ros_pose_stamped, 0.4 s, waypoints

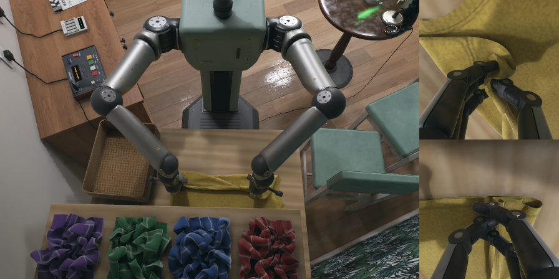R 573 -190 773, -3 0 -100, -100 0 3, 0, tips 0 6 140, 23 -13 140, 0 17 152, -23 -14 140. L 579 153 776, -3 3 -100, 85 -53 -4, 0, tips 0 11 145, 23 4 145, 0 -7 149, -23 3 145. Base. Camera 852 -10 2008, -38 -3 -93, -2 100 -3
right_pose: {position: {x: 0.5730, y: -0.1904, z: 0.7733}, orientation: {x: 0.707, y: -0.707, z: -0.009, w: 0.011}}
right_gripper: {position: 0.0000}
right_thumb: {thumb_x: 0.0000, thumb_y: 0.0065, thumb_z: 0.1403}
right_index: {index_x: 0.0230, index_y: -0.0133, index_z: 0.1397}
right_middle: {middle_x: 0.0000, middle_y: 0.0169, middle_z: 0.1522}
right_ring: {ring_x: -0.0230, ring_y: -0.0136, ring_z: 0.1397}
left_pose: {position: {x: 0.5791, y: 0.1532, z: 0.7762}, orientation: {x: -0.875, y: -0.484, z: 0.007, w: 0.020}}
left_gripper: {position: 0.0004}
left_thumb: {thumb_x: 0.0000, thumb_y: 0.0107, thumb_z: 0.1449}
left_index: {index_x: 0.0230, index_y: 0.0038, index_z: 0.1449}
left_middle: {middle_x: 0.0000, middle_y: -0.0074, middle_z: 0.1491}
left_ring: {ring_x: -0.0230, ring_y: 0.0026, ring_z: 0.1451}
base: {forward: 0.0000, left: 0.0000, turn_left: 0.000}

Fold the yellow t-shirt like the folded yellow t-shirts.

right_pose: {position: {x: 0.5683, y: -0.1905, z: 0.7717}, orientation: {x: 0.707, y: -0.707, z: -0.009, w: 0.011}}
right_thumb: {thumb_x: 0.0000, thumb_y: 0.0217, thumb_z: 0.1282}
right_index: {index_x: 0.0230, index_y: -0.0126, index_z: 0.1397}
right_middle: {middle_x: 0.0000, middle_y: -0.0162, middle_z: 0.1376}
right_ring: {ring_x: -0.0230, ring_y: -0.0137, ring_z: 0.1397}
left_pose: {position: {x: 0.5650, y: 0.1539, z: 0.7713}, orientation: {x: -0.875, y: -0.483, z: 0.007, w: 0.020}}
left_gripper: {position: 0.0000}
left_thumb: {thumb_x: 0.0000, thumb_y: 0.0010, thumb_z: 0.1407}
left_index: {index_x: 0.0230, index_y: 0.0044, index_z: 0.1450}
left_middle: {middle_x: 0.0000, middle_y: 0.0044, middle_z: 0.1446}
left_ring: {ring_x: -0.0230, ring_y: 0.0041, ring_z: 0.1448}
